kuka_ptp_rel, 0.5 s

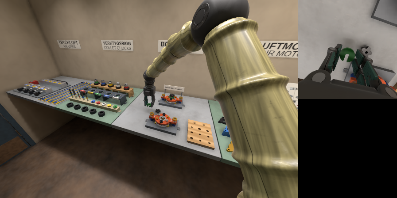R joints 137 -3 17 85 -12 -53 45, 829 -37 83, 1 0 -100, -39 -92 -1, 42. Torso joints 504. Base. Head -2 31. Camera 140 -4 536, 86 -4 -51, -4 -100 0

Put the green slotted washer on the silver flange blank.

PTP_REL {A1 11.49, A2 4.72, A3 -1.17, A4 17.21, A5 -1.49, A6 4.91, A7 -1.51}
GRIP(37.1)
SET_torso({t1 -1.2})
